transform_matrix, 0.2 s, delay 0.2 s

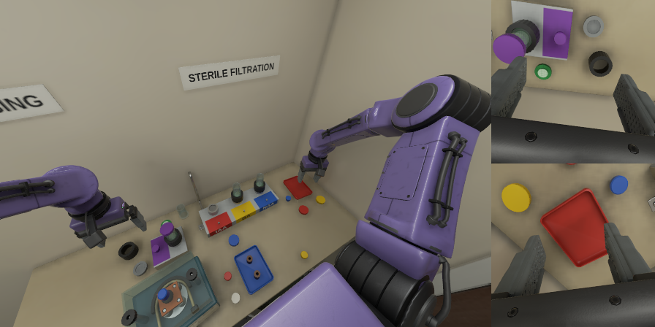R 409 -535 130, 1 1 -100, 47 88 1, 64. L 471 161 233, 0 0 -100, 7 100 0, 94. Base. Camera 121 -41 696, 63 -36 -69, -50 -87 0
right matrix: -0.884 0.467 0.005 0.409 0.467 0.884 0.008 -0.535 -0.001 0.010 -1.000 0.130; gripper: 0.064
left matrix: -0.997 0.074 -0.001 0.471 0.074 0.997 0.001 0.161 0.001 0.001 -1.000 0.233; gripper: 0.094
base: 0.000 0.000 0.000

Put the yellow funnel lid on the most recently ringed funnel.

right matrix: -0.930 0.367 0.002 0.345 0.367 0.930 0.008 -0.592 0.001 0.008 -1.000 0.053
